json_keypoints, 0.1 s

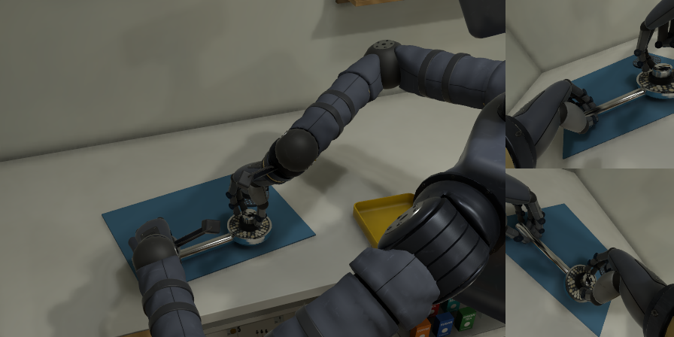R 499 23 61, 0 1 -100, 98 -21 0, 36, tips 15 21 124, 24 72 125, 6 72 125, -10 40 66, -21 39 59. L 568 169 25, 7 -42 -91, -87 41 -26, 13, tips 15 -31 124, 21 -58 125, 5 -60 124, -12 -60 121, -28 -56 109. Base. Camera -128 863 926, 48 -65 -58, -80 -60 0
{"right": {"points": [499.4, 22.0, 181.5, 471.7, 29.3, 61.6, 526.6, 17.6, 61.4], "thumb": [15.1, 21.1, 124.2], "index": [24.2, 72.5, 125.4], "middle": [6.0, 72.0, 125.1], "ring": [-9.8, 40.1, 65.8], "little": [-21.5, 39.3, 59.4]}, "left": {"points": [559.3, 219.1, 134.1, 553.8, 176.0, 21.0, 582.6, 162.4, 29.6], "thumb": [15.4, -30.8, 124.0], "index": [21.2, -57.9, 125.2], "middle": [4.7, -59.6, 124.5], "ring": [-12.3, -59.8, 121.1], "little": [-27.8, -55.8, 109.2]}, "base": [0.0, 0.0, 0.000]}

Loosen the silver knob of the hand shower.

{"right": {"points": [500.4, 23.1, 180.9, 477.9, 40.7, 61.0, 521.9, 5.6, 60.8], "thumb": [15.3, 21.6, 124.2], "index": [24.1, 72.3, 125.4], "ring": [-9.9, 40.2, 65.9], "little": [-21.3, 39.3, 59.4]}, "left": {"points": [559.5, 218.7, 133.1, 559.7, 173.1, 21.6, 577.2, 164.9, 26.9], "thumb": [18.2, -59.7, 112.0], "index": [19.9, -45.5, 120.4], "middle": [4.7, -47.5, 118.5], "ring": [-11.5, -56.5, 119.9], "little": [-27.7, -55.8, 109.2]}, "base": [0.2, 0.0, 0.000]}
